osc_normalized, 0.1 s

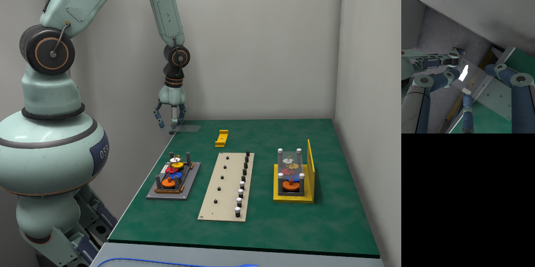R 241 232 12, -22 4 -98, 96 -20 -22, 54, tips 0 -25 147, 35 20 147, -35 20 147. Base. Camera 426 -980 475, -6 92 -38, 100 3 -8

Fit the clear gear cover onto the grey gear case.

[0.003, -0.012, 0.034, 0.000, 0.000, -0.042, 0.45, 0.000, 0.000, 0.000, 0.000, 0.000, 0.000, 0.000, 0.000, 0.000, 0.000, 0.000, 0.000]
